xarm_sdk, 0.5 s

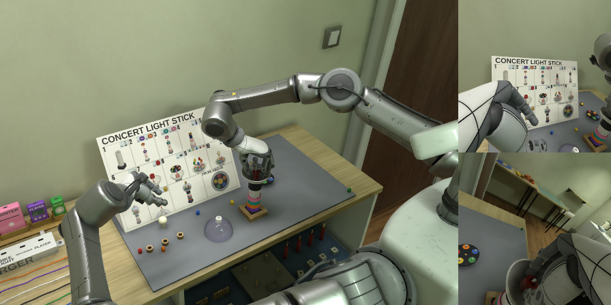R 606 1 179, -4 -6 -100, -52 -85 7, 16, tips 16 34 134, 25 68 136, 6 66 135, -11 46 60. L 609 323 245, -11 -69 -71, -99 16 0, 13, tips 15 -30 134, 16 -71 135, 7 -47 80, -11 -43 71. Base. Camera -137 686 986, 64 -50 -59, -60 -80 3
right.set_servo_cartesian([605.6, 0.9, 179.1, 176.1, 0.0, -31.1])
right.set_gripper_position(134)
right.move_thumb(15.9, 34.1, 133.9)
right.move_index(25.4, 67.6, 135.7)
right.move_middle(5.9, 65.6, 134.9)
right.move_ring(-10.7, 46.3, 60.4)
left.set_servo_cartesian([608.6, 322.8, 245.4, -180.0, -44.7, -99.2])
left.set_gripper_position(108)
left.move_thumb(15.2, -29.9, 133.8)
left.move_index(16.3, -71.5, 135.2)
left.move_middle(6.8, -46.9, 79.9)
left.move_ring(-10.7, -43.3, 71.5)
base.move(0.0, 0.0, 0.0)

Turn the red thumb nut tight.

right.set_servo_cartesian([606.2, -0.5, 177.8, 176.2, 0.0, -90.5])
right.set_gripper_position(11)
right.move_thumb(17.6, 52.7, 127.7)
right.move_index(23.6, 56.1, 132.0)
right.move_middle(6.6, 57.9, 131.3)
right.move_ring(-10.7, 46.2, 60.3)
left.set_servo_cartesian([608.6, 322.5, 245.5, -180.0, -44.7, -99.2])
left.set_gripper_position(103)
left.move_thumb(15.1, -29.5, 133.8)
left.move_index(16.3, -70.8, 135.1)
left.move_middle(6.6, -47.1, 79.9)
left.move_ring(-10.6, -43.3, 71.1)
